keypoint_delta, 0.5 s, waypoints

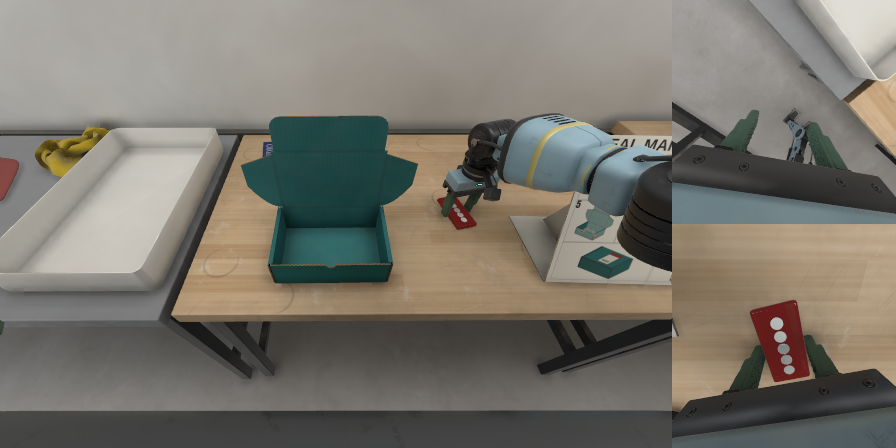R 319 503 473, 0 100 0, -97 0 -24, 55. L -482 345 95, 0 100 0, 86 0 50, 68. Base. Head 0 50. Camera 1317, 0 77 64, 100 0 0

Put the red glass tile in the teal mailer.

R498472493494501501504501498 B500500500
